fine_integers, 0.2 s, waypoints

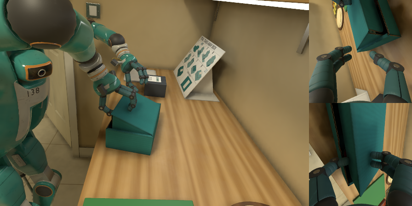R 434 -10 97, 55 6 -84, 83 -11 54, 43, tips 0 -32 129, 12 28 131, -12 29 131. L 467 160 129, 54 -62 -57, -47 33 -82, 42, tips 0 31 146, 12 -28 146, -12 -29 147. Base. Camera 516 -632 466, 2 89 -46, 99 3 11
43408,-1007,9737,20095,18338,6558,4306,0,-3161,12947,1151,2778,13054,-1152,2933,13067,46725,16025,12928,-10590,23391,-12984,4231,0,3066,14555,1151,-2841,14627,-1152,-2909,14679,0,0,0

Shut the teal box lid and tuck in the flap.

42956,-1007,9620,20269,18511,6220,4264,0,-3104,12937,1151,2795,13051,-1152,3033,13067,46748,16024,12921,-10593,23394,-12982,4209,0,3061,14551,1152,-2878,14634,-1152,-2913,14685,4,2,0
